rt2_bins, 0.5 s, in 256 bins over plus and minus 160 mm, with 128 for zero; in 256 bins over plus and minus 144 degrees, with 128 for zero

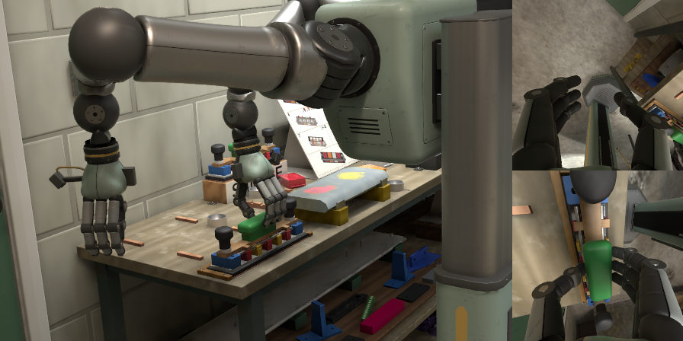R 394 -10 80, -18 2 -98, -98 0 18, 34, tips 0 -25 143, 23 27 146, 0 27 146, -23 27 146. L 412 396 157, 0 -2 -100, 50 -87 2, 50, tips 0 34 145, 23 -33 147, 0 -34 147, -23 -33 147. Base. Camera -568 1221 585, 60 -76 -25, -79 -60 -6

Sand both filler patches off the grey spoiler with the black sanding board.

0 129 128 139 128 128 128 216 128 128 128 128 128 128 128 128 128 128 128 128 129 128 128 128 128 128 153 128 128 128 128 128 128 128 128 128 128 128 128 128 128 128
